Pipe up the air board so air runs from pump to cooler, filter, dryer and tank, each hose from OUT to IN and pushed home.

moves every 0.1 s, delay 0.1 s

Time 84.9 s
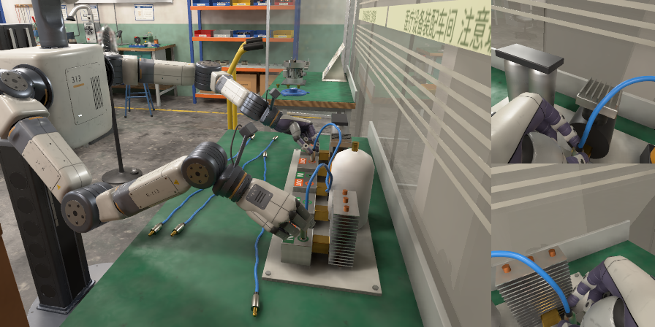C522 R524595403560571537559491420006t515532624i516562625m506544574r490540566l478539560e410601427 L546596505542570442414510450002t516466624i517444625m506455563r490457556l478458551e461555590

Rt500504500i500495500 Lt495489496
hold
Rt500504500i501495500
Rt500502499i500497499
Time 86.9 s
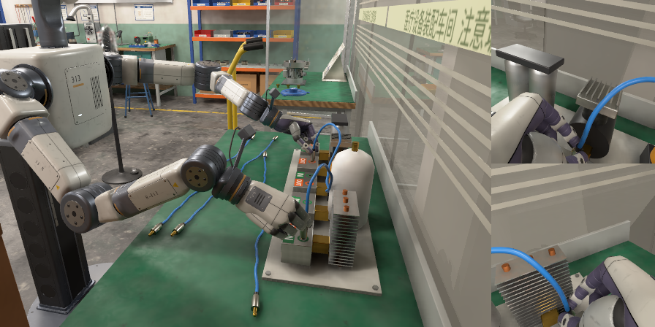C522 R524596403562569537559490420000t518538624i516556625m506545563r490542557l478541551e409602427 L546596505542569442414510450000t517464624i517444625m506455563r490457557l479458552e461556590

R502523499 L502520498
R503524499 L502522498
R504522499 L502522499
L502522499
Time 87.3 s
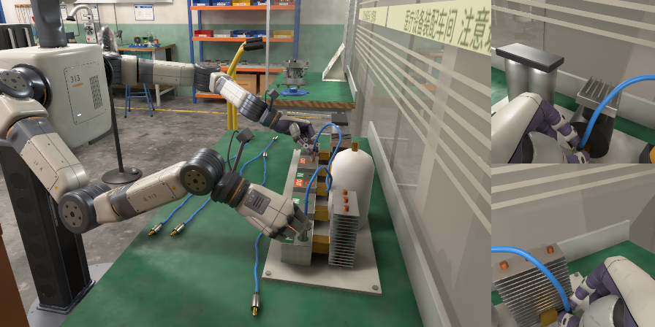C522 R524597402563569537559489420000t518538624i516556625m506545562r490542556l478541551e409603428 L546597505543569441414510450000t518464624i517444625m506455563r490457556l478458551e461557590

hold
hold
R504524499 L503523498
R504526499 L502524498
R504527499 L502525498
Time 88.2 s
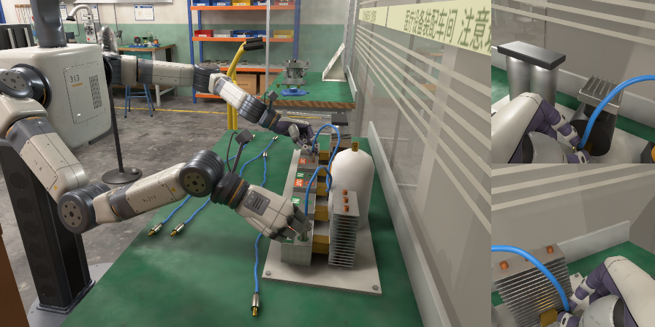C522 R524598402563568537559488420000t519538624i516556625m506545562r490542556l478541551e408603428 L545598506543568441414511449000t519464624i517444625m506455563r490457556l478458551e461558590

hold
R504525499 L504519497
R504522499 L503516497e501498498
R504516499 L503511497
R503510499t500524489i505474487r500501500 L502505498
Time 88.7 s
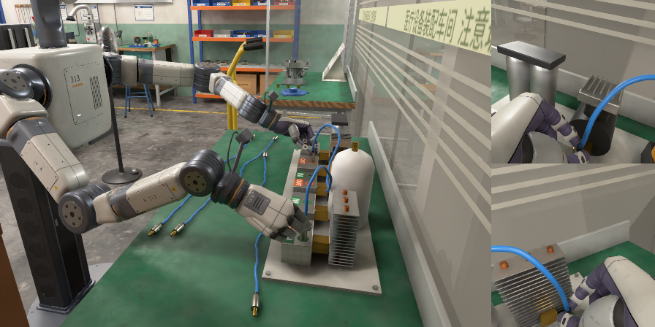C522 R524597402563569537559489420000t519538624i516556625m506545562r490542556l478541551e409603428 L545598506543569441414510449000t518464624i517445625m506455563r490457556l478458551e461556590

R503504500t499517493i503482492m500500502r500500502l500499501 L501500498t499482493i502518492m500500502r500501502l500501501
R502499500t498502499i501498498m500499507r500499504l501498505 L501496498t498497498i500502498m500500504r500501504l501502505
R501497500t497491500i499509500m500497508r500499506l501497506 L500495499t497508500i499490500m500501506r500504507l501502508
R501496500t498490501i499511501m500499508r500499504l501499507 L500495499t498510500i499489500m500502508r500502508
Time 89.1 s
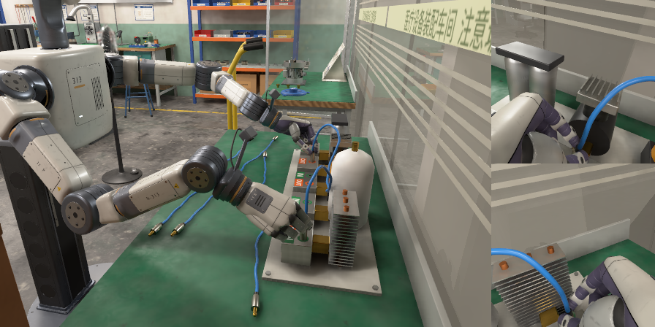C522 R525597402560571537559491420000t517535624i516557624m506543568r490542560l479539555e410602427 L545596505541570442414509450001t516465623i516442625m506455567r490459560l479460555e461555591

R500497499t498490501i499512501m500500505 Lt499510501i499488501r500501505
R499498499t499495500i499505500m500501503r500500502 L499499502t499504501i499495501m500501504r500499503l500500502
R495498497t500499500m500500502r500500502 L497498505t500501500i500499500m500500502r500500502
R490496495i500499500m500500501r500500502 L493496509t500499500i500502500r500500501
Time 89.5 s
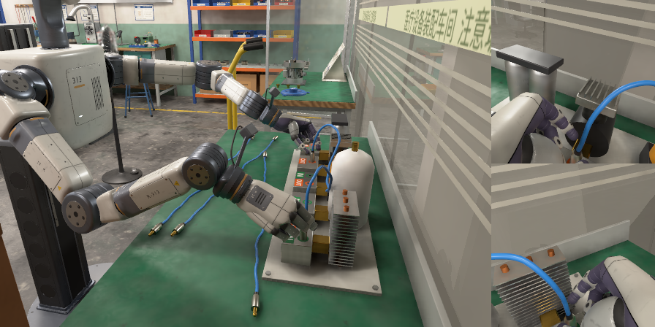C522 R524596402560571537559491420014t515526624i515567625m506543574r490541563l479539559e410602427 L545595506541570442414509450014t515474625i515432626m506457573r490460566l479461559e461554592

R481493492t500501500r500500502 L486492515
R473489491 L479489519e493493525
R468488490498499501500r500499501 L474488522502500501500e491490528
R467488491496498502500r500499501 L472489522504501501500e490488528
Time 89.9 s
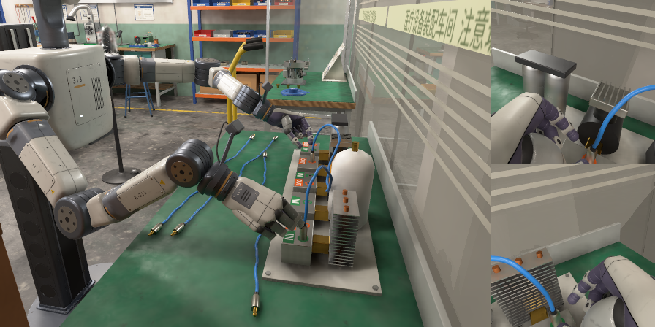C522 R515592399560571537559491420013t515527624i515567625m506543574r490541565l479539559e404605424 L538591513541571443414509450013t515473624i515434626m507457574r490460566l479461560e458552601

R473492491492497505500 L475493520508503502500e492487521
R482498492490495507500 L480497517512504504500
R491501491487494509500 L486501514516504505500
R496505490485493510500 L491504512517505505500
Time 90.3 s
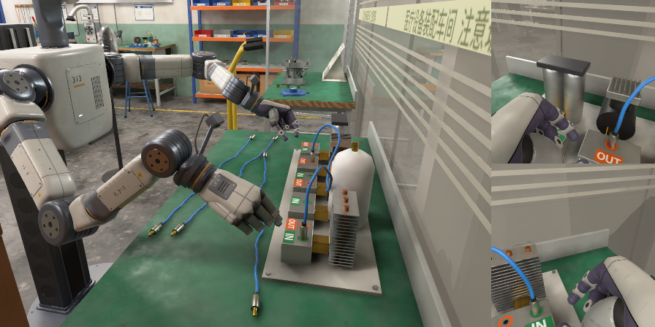C522 R506590395552580530565486425013t515527624i515567625m506543574r490540566l479539559e400604418 L529590520536580452412513455013t515473624i515434626m507457574r490460566l479461560e455546607

R499505491483493510500 L493506511518505505500
R499506491483493510500 L493507511519505505500
R499506491484493511500 L493506511519505505500
R500506491484493511500 L493506511519505505500e502487494
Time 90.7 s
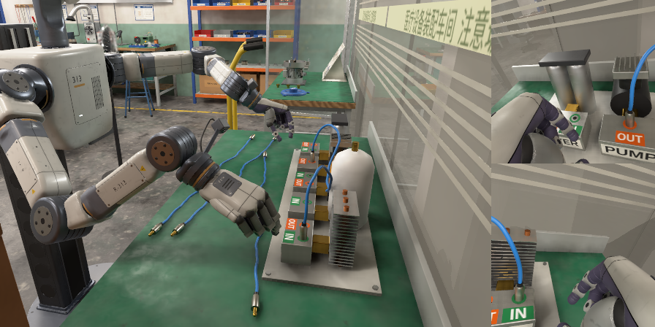C522 R505593391538591515574480436013t515527624i515567625m506543574r490540566l479539559e400599412 L526592525528592472408517465013t515473624i515434626m507457574r490460566l479461560e456542606

R500506491484493510500 L494506511518505505500e502486493
R499506492484493510500 L493506510519505505500
R498506492484493510500 L493506511519505506500
R499506492483493510500 L493506510519505505500
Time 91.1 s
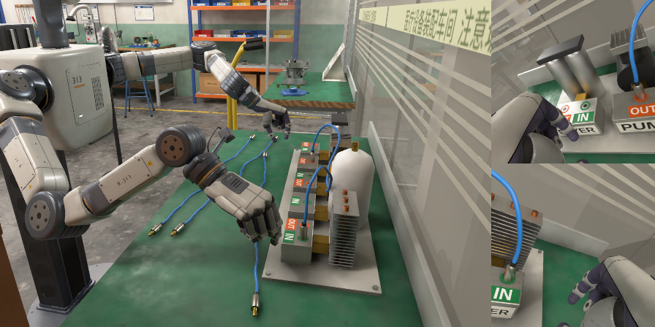C522 R504595386524597496583478448013t515527624i515567625m506543574r490540566l479539559e401595409 L523595531520598495405518476013t515473624i515434626m507457574r490460566l479461560e457537603

R499507492483493510500 L493508511518505505500
R499508492484493511500 L493507510518505505500
R499507492484493511500 L493507511519505505500
R499507492484493510500 L493507511519505505500e503493489
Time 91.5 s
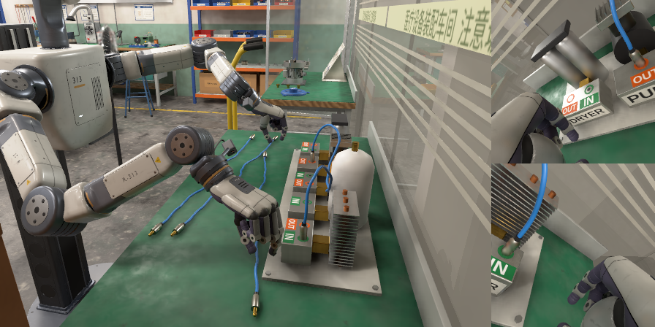C522 R504598383511596476590480462013t515527624i515567625m506543574r490540566l479539559e402592406 L520597536513597518402516487013t515473624i515434626m507457574r490460566l479461560e458535600

R499508491484493510500 L493508511519505505500e503492488
R499508492484493510500 L493508511518505505500e503493488
R499508492483493510500 L492508510518505505500
R498508492483493510500 L492509511519505505500
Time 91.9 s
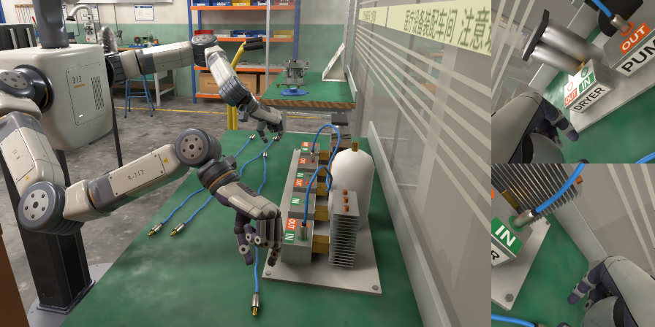C522 R503601378501589455596486474013t515527624i515567625m506543574r490540566l479539559e402590405 L516600541509591542401511497013t515473624i515434626m507457574r490460566l479461560e459533595

R498508492484493510500 L492508511519505505500
R498508491484493510500 L493508511518505505500
R498507492486494509500 L493507510516505505500
R499506493488495508500 L494507509514504504500
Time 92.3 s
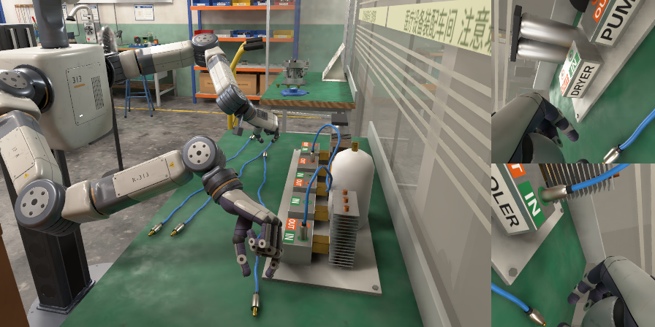C522 R502603375496579439599494485013t515527624i515567625m506543574r490540566l479539559e401589404 L514603546507580560400505505013t515473624i515434626m507457574r490460566l479461560e460533592

R499505496491496506500 L495505506511503503500
R499504497494497504500 L497504504507502502500
L499502502
L499501501501500500500
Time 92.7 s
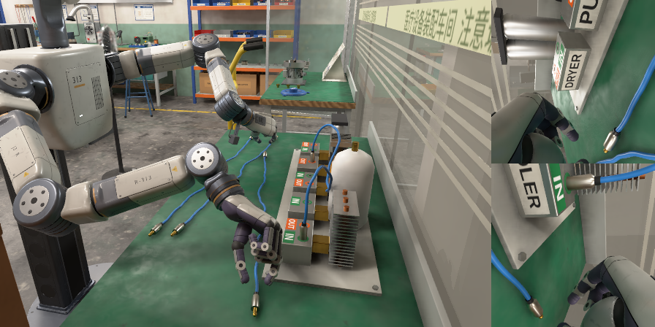C522 R501605372493571430600500490013t515527624i515567625m506543574r490540566l479539559e401588403 L512604548507571570400500509013t515473624i515434626m507457574r490460566l479461560e461533589

hold
hold
R500500500499500500500
hold
hold
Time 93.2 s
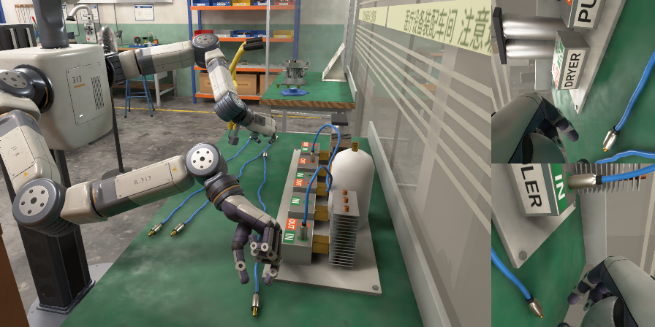C522 R501604373493570429600500490013t515527624i515567625m506543574r490540566l479539559e401589403 L512604549507571570400500509013t515473624i515434626m507457574r490460566l479461560e461533589

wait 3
R499499500
hold
R499499500
hold
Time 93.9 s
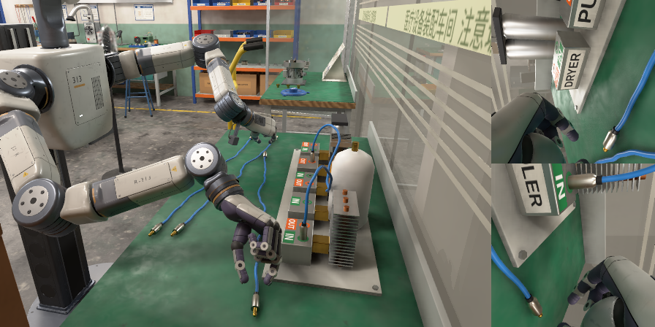C522 R501604373493570429600500490013t515527624i515567625m506543574r490540566l479539559e401589403 L512604549507571570400500509013t515473624i515434626m507457574r490460566l479461560e461533589

hold
R500505500501499500500 L502507500500499500500e501501495
R500511499e496501497 L504514499
R499518499500498500500 L505520499501498500500
R500522499500497500500 L505521499
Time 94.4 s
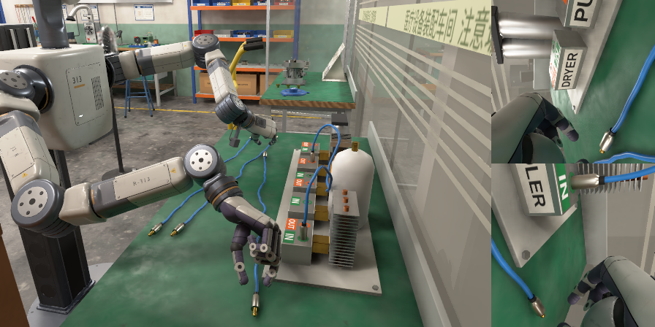C522 R501607372494571430600500491013t515527624i515567625m506543574r490540566l479539559e399589402 L513608548506571570400500508013t515473624i515434626m507457574r490460566l479461560e461535586

R500521500 L503518499
R500516499501498500500 L502513500
R500511500 L502510500
R499509500500499500500 L503509500
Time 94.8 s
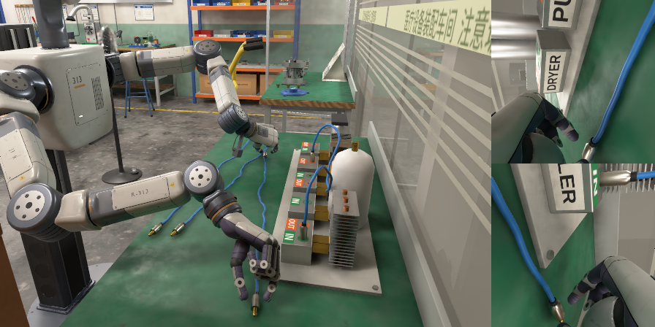C522 R501614372496571430600500494013t515527624i515567625m506543574r490540566l479539559e398591402 L514614548505570571400500507013t515473624i515434626m507457574r490460566l479461560e462539584

R500507500 L502507500
R500505500 L501505500
R500503500
hold
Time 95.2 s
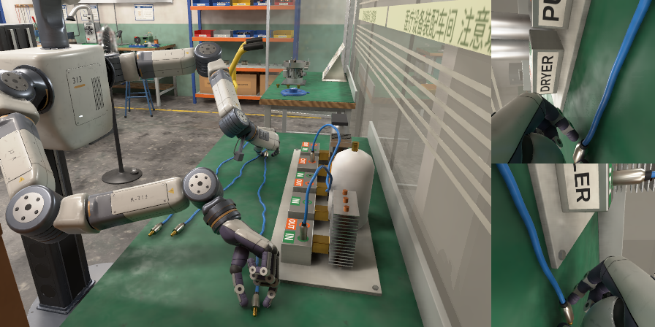C522 R501616372497571430600500495013t515527624i515567625m506543574r490540566l479539559e397592402 L515616548505570571400500507013t514473624i515434625m507457574r490460566l479461560e462540584

hold
Rt500504500i500495500 Lt501495500i501505500
hold
Rt500504500i500494500 Li501506500
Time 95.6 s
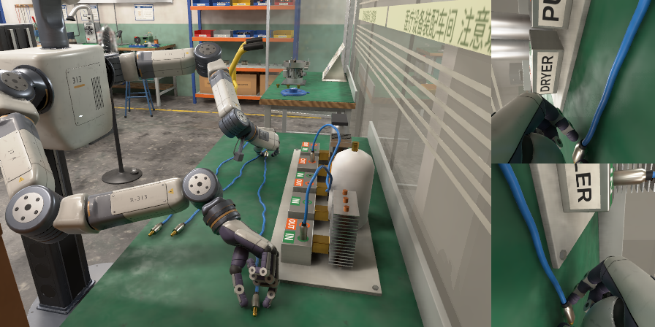C522 R501617372497571430600500495012t514528624i515567626m506543574r490540566l479539559e397592402 L515616548505570571400500507012t514473624i515434626m507457574r490460566l479461560e462540584

Rt501504500i501493499 Lt501495500i501508500
Rt501504500i501492499 Lt500495500i501508499
Rt500504500 Lt500495500i501510499
Rt500504500i501494500 Lt500495500i501510499
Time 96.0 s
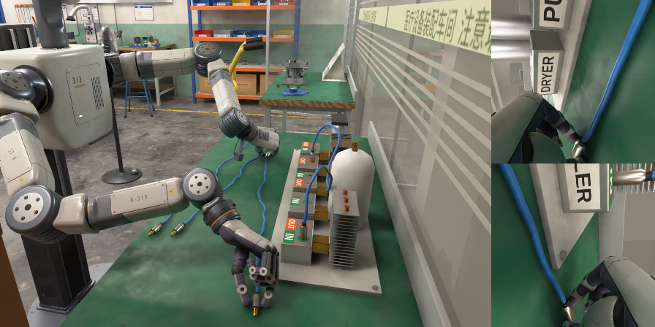C522 R501616372497571430600499495005t515532624i515561626m506543574r490540566l479539559e397592402 L515616548506570571400501507005t515467625i515438627m507457574r490460566l479461560e462540584

Rt501505499i501494498 Lt501494498i502510497
Rt502515494i503483493m500500498r500500498l500500498 L500502501500499501500t502483494i504520492m500500498r500500497l500500498
Rt503525489i505473487m500500497r500500497 Lt503473487i506530485m500500497l501500497
Rt504528487i506471486m500500497l501500497 Lt503471487i506532484m500500497r500500497
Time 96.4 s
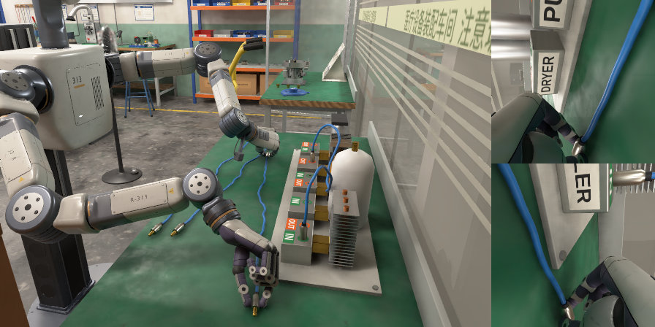C522 R501616372497571430600499495002t515534624i516560626m506543574r490540566l479539559e397592402 L515616548505570571400501507002t515465625i516440627m506457574r490460565l479461559e462540584

R500501500m500500497r500500497 Li506533484m500500497r500500497l501499497
Rm500500497r500500497l501501498 Lm500500497r500500497
Rm500500497l500500498 L499502500t504472487m500500497r500500497l500500498
Rm500500497r500500497l500500498 Lm500500497r500500497l500500498
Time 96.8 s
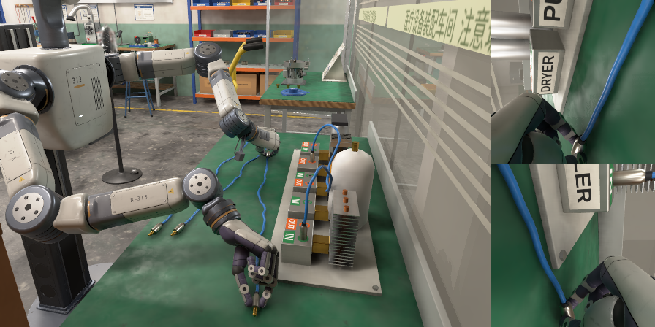C522 R501616372497571430600499495001t515536624i516559625m506544569r490540561l479540556e397592402 L515616548505570571400501506000t515464624i515441626m507456569r490460561l479460555e462540584

hold
R500499500m500500497r500501497l500501498 L499501500m500500497r500499497l500499498
R500497500 L499498500
R500490500 L499491500m500500497l500499498
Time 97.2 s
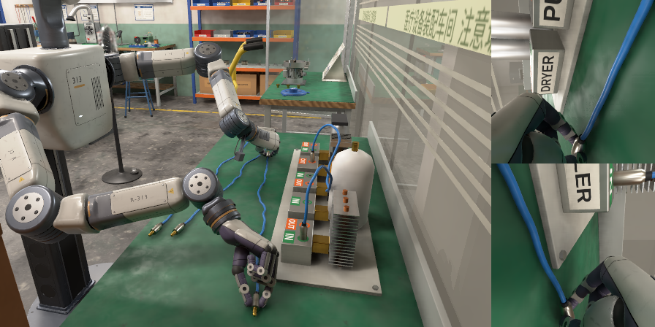C522 R501616372496571430600500495001t515536624i516559625m507544566r490541558l479540553e397592402 L515616548505570571400500506000t515464624i515441626m507456566r491459557l479459553e462540584

R501481500500501499500t502519493i504478491m500500497r499501498l500501498 L501482499499500500500t504475490i506529487r499499499
R500471499501503498500t501511497i502486495 L502472498498500498500t502483494i504521492m500499498r499499499e497482506
R499463499502505496500m500501498 L504463497497500496500t502487496i503517494m500499498l500499499e496478507
R499455499503508493500m500501499r500502499l500501499 L506455495496500494500r500499499e495475507
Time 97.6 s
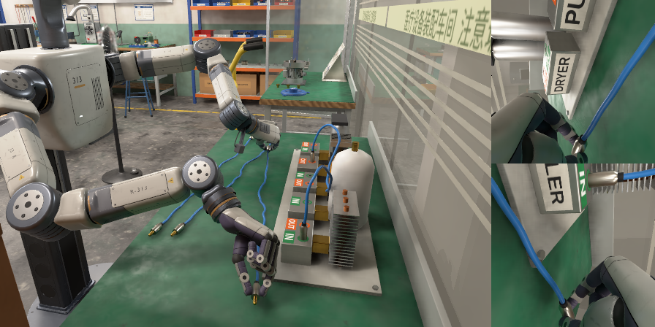C522 R501606372496572431600497491002t515534624i516559625m507544563r490542556l478541551e399589401 L516607547506572569400503507002t515465624i517441627m507455563r490458556l478458551e461534586

R498450498503511490500t502513496 L508449493494499492500r500498499e494475508
R498446498504512489500 L509446492493499491500e494477507
R498445498505513489500 L511445491493499490500e493477506
R500447499505513489500 L512448490493497490500e494479501
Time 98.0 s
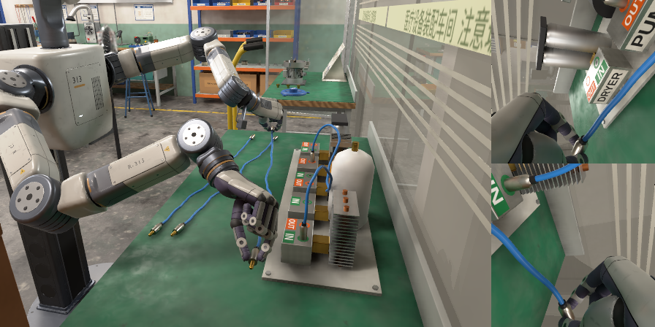C522 R500589372496576435597486478003t515534624i516559625m507545563r490543556l478542550e401585401 L519589545513576564401513505002t515465624i516441626m507455562r490457555l478458551e460527588

R502453501505514490500 L513454488492495491500e496483495
R505461502505515490500 L516461486492492493500e499488487
R508470504506516491500 L518470484492489494500
R510476505506517492500 L521476481491486495500
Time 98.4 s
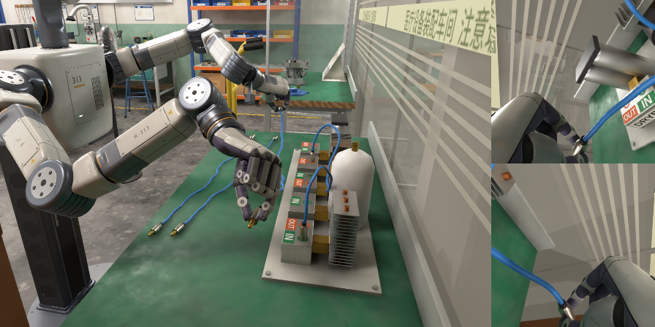C522 R501571372495581441588475459003t515534624i516559625m507545563r490543556l478542550e409579404 L525571540517581557403524495002t515465624i516441626m507455562r490457555l478458551e458520587

R512480506507517493500 L522481479491484496500
R512483507507516493500 L522483479490484496500
R512484508507516493500 L521484479490484496500
R512487510508515493500 L520487479489485496500
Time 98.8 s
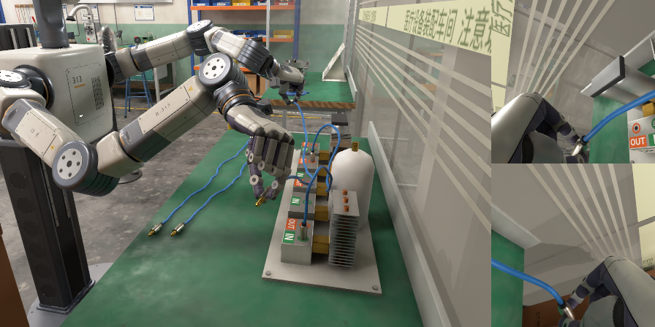C522 R506563375491588453571472435003t515534624i516559625m507545563r490543556l478542550e421569413 L534563530510588547409528468002t515465624i516441626m507455562r490457555l478458551e460521569

R512491512510514492500 L517492478488487496500
R512498514512511491500 L512499478486489496500t502485495
R511505517513508491500 L508505477484491496500
R511510520514506490500 L504510475483494496500
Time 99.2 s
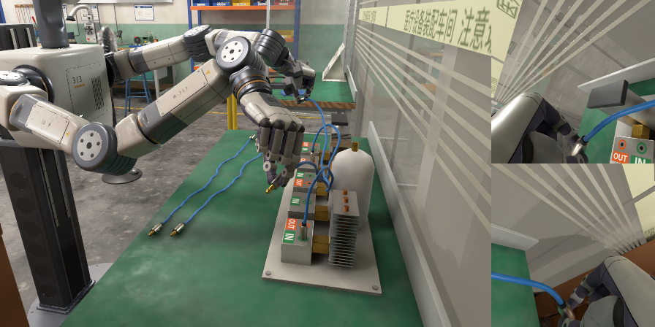C522 R510561380494594466557475422003t515534624i516559625m507545563r490543556l478542550e427564418 L539562522507594534416525451002t515465624i516441626m507455562r490457555l478458551e460524558

R511513522515505489500 L503513474482495496500e499506493
R512515522516504489500 L502515474481496496500
R512516522516504489500 L502515475481496495500
R511515522516504488500 L501515475481496495500
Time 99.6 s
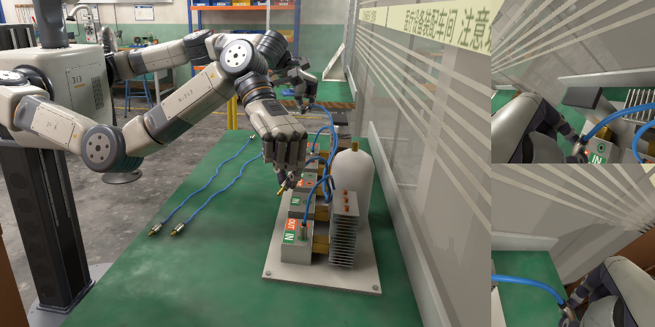C522 R515567390506599486549485414003t515534624i516559625m507545563r490543556l478542550e429566423 L540567511511599511421515440002t515465624i516441626m507455562r490457555l478458551e460527554

R510516522516505488500 L501516475481496496500
R509517521514505488500 L500516477481497495500
R506519519512506487500 L498519479482499494500
R503520518510507486500e490530504 L497520483484500493500
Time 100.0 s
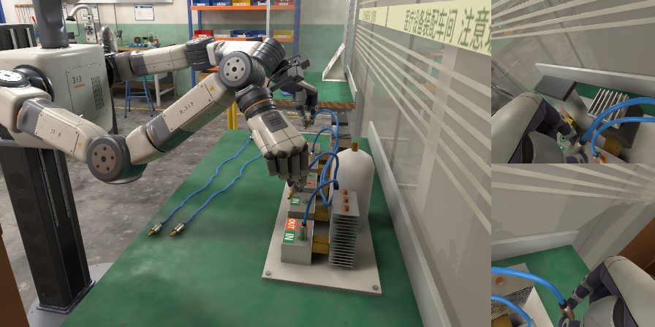C522 R520574400524597507540496409003t515534624i516559625m507545563r490543556l478542550e428574428 L541574499519597484425504434002t515465624i516441626m507455562r490457555l478458551e462533557

R499521517507508485500e484534499 L495522486485502492500
R497522516506509485500e481536499 L494522487486503490500
R496524516505509484500e480538504 L492524488486503490500e503515524
R496524516505510483500e480537507 L492525488486503490500
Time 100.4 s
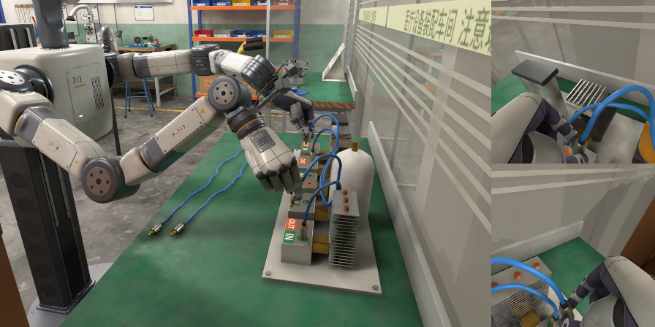C522 R520583407545588511528498404003t515534624i516559625m507545563r490543556l478542550e422588428 L539583493530588464423500436002t516465624i516441626m507455562r490457555l478458551e463539566

R496524515505510484500e478533504 L493524489486503490500
R496523514505509485500e479528503 L494523490487503490500
R497520513504508486500e481525506 L494520491489503491500
R498516511504506489500e485519507 L495517492491503493500
